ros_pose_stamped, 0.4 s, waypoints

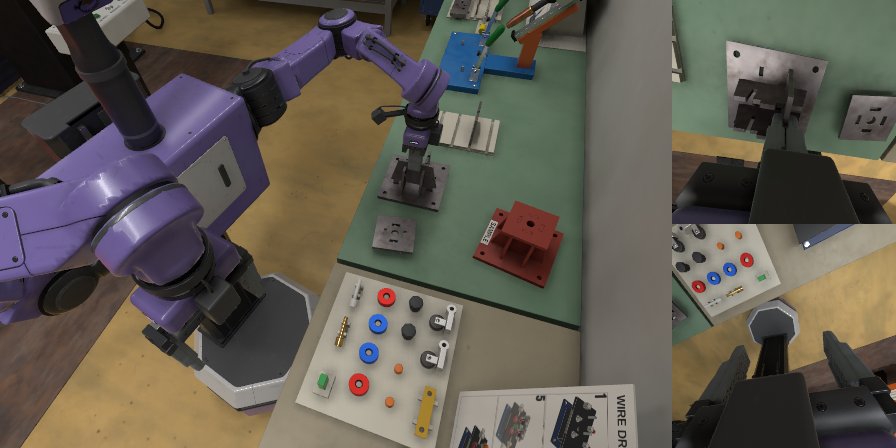R 389 -169 332, 0 0 -100, 0 -100 0, 94. L 380 388 93, 0 0 -100, 23 -97 0, 6. Base. Camera 626 -225 767, -37 45 -81, 83 55 -7
right_pose: {position: {x: 0.3895, y: -0.1687, z: 0.3323}, orientation: {x: -1.000, y: -0.001, z: 0.000, w: 0.000}}
right_gripper: {position: 0.0940}
left_pose: {position: {x: 0.3799, y: 0.3877, z: 0.0931}, orientation: {x: -0.993, y: -0.116, z: -0.001, w: 0.002}}
left_gripper: {position: 0.0058}
base: {forward: 0.0000, left: 0.0000, turn_left: 0.000}

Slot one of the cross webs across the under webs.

right_pose: {position: {x: 0.3892, y: -0.1690, z: 0.3324}, orientation: {x: -1.000, y: -0.001, z: 0.000, w: 0.001}}
left_pose: {position: {x: 0.3793, y: 0.3877, z: 0.0820}, orientation: {x: -0.993, y: -0.116, z: -0.001, w: 0.002}}
left_gripper: {position: 0.0000}
